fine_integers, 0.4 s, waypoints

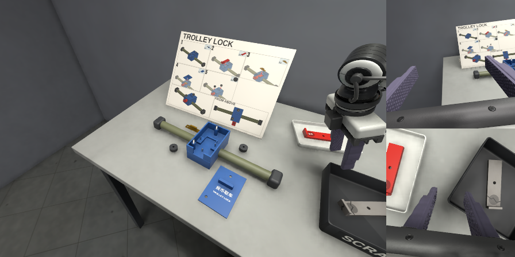R 427 -415 880, -6 -36 -93, -99 15 0, 51. L 426 414 1056, 81 -58 -7, -58 -81 3, 128. Base. Camera 153 -4 1252, 73 -3 -68, -5 -100 0
42655,-41538,87998,18517,-21533,3422,5124,42566,41384,105621,19366,-5915,17887,12800,0,0,0

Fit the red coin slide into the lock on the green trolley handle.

57309,-43833,86285,18270,-24018,1421,5123,42570,41378,105654,19361,-5924,17887,12800,2,12,3
